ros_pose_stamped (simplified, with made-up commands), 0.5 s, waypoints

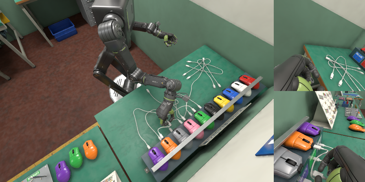R 397 -553 102, 38 -39 -84, -72 -70 0, 2, tips 17 33 108, 18 57 108, 6 45 63, -10 43 56, -22 42 51. L 401 72 96, 50 -72 -47, -82 -57 0, 10, tips 17 -29 106, 17 -65 108, 6 -43 74, -10 -40 66, -21 -39 59. Base. Camera 292 -774 855, -12 47 -87, 99 16 -5
right_pose: {position: {x: 0.3965, y: -0.5530, z: 0.1020}, orientation: {x: 0.884, y: -0.373, z: 0.261, w: 0.110}}
right_gripper: {position: 0.0023}
right_thumb: {thumb_x: 0.0172, thumb_y: 0.0334, thumb_z: 0.1075}
right_index: {index_x: 0.0184, index_y: 0.0567, index_z: 0.1084}
right_middle: {middle_x: 0.0065, middle_y: 0.0447, middle_z: 0.0625}
right_ring: {ring_x: -0.0103, ring_y: 0.0430, ring_z: 0.0559}
right_little: {little_x: -0.0220, little_y: 0.0419, little_z: 0.0509}
left_pose: {position: {x: 0.4012, y: 0.0717, z: 0.0955}, orientation: {x: 0.761, y: -0.398, z: 0.454, w: 0.239}}
left_gripper: {position: 0.0098}
left_thumb: {thumb_x: 0.0175, thumb_y: -0.0294, thumb_z: 0.1064}
left_index: {index_x: 0.0174, index_y: -0.0649, index_z: 0.1080}
left_middle: {middle_x: 0.0063, middle_y: -0.0434, middle_z: 0.0740}
left_ring: {ring_x: -0.0098, ring_y: -0.0402, ring_z: 0.0662}
left_little: {little_x: -0.0214, little_y: -0.0391, little_z: 0.0594}
base: {forward: 0.0000, left: 0.0000, turn_left: 0.000}

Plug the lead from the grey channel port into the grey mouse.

right_pose: {position: {x: 0.3757, y: -0.5323, z: 0.1271}, orientation: {x: 0.884, y: -0.373, z: 0.261, w: 0.110}}
right_gripper: {position: 0.0000}
right_thumb: {thumb_x: 0.0184, thumb_y: 0.0420, thumb_z: 0.1033}
right_index: {index_x: 0.0204, index_y: 0.0499, index_z: 0.1045}
right_middle: {middle_x: 0.0065, middle_y: 0.0448, middle_z: 0.0624}
right_ring: {ring_x: -0.0108, ring_y: 0.0435, ring_z: 0.0554}
right_little: {little_x: -0.0215, little_y: 0.0417, little_z: 0.0511}
left_pose: {position: {x: 0.4015, y: 0.0716, z: 0.0954}, orientation: {x: 0.760, y: -0.398, z: 0.455, w: 0.238}}
left_gripper: {position: 0.0099}
left_thumb: {thumb_x: 0.0174, thumb_y: -0.0286, thumb_z: 0.1065}
left_index: {index_x: 0.0175, index_y: -0.0652, index_z: 0.1078}
left_middle: {middle_x: 0.0063, middle_y: -0.0436, middle_z: 0.0740}
left_ring: {ring_x: -0.0098, ring_y: -0.0402, ring_z: 0.0659}
left_little: {little_x: -0.0208, little_y: -0.0393, little_z: 0.0588}
base: {forward: 0.0001, left: 0.0002, turn_left: 0.000}
